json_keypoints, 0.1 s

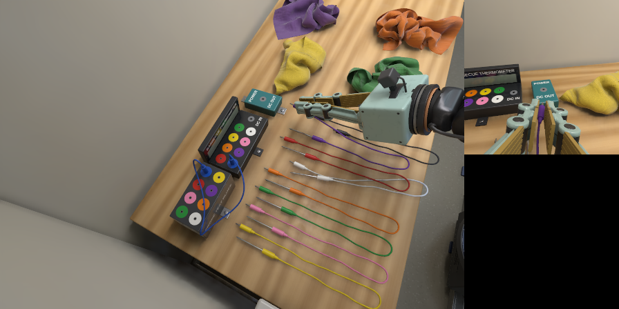R 924 133 91, 87 -13 -48, -22 -97 -14, 10. Base. Camera 825 555 615, 34 -36 -87, -87 -47 -14
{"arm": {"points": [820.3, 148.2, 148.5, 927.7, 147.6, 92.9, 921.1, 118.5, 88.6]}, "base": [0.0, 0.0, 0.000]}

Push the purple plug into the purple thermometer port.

{"arm": {"points": [839.6, 154.3, 192.6, 937.0, 152.0, 121.9, 929.9, 134.4, 115.5]}, "base": [-0.1, 0.0, 0.000]}
